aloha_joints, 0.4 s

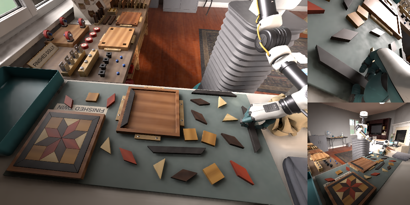R joints 50 -6 41 -40 -96 107, 586 -281 12, 0 -1 -100, -22 -98 1, 15, tips 17 26 107, 17 68 108, 7 44 74, -10 41 66, -22 39 59. Torso joints 269. Base. Camera 860 -707 538, -63 6 -77, 7 100 1
[0.868, -0.100, 0.708, -0.697, -1.671, 1.865, 0.16, 0.017, 0.026, 0.107, 0.017, 0.068, 0.108, 0.007, 0.044, 0.074, -0.010, 0.041, 0.066, -0.022, 0.039, 0.059, 0.269, 0.000, 0.000, 0.000]

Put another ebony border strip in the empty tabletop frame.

[0.868, -0.100, 0.709, -0.697, -1.671, 1.864, 0.09, 0.017, 0.030, 0.106, 0.018, 0.062, 0.108, 0.007, 0.044, 0.074, -0.010, 0.041, 0.066, -0.021, 0.039, 0.060, 0.269, 0.000, 0.000, 0.000]
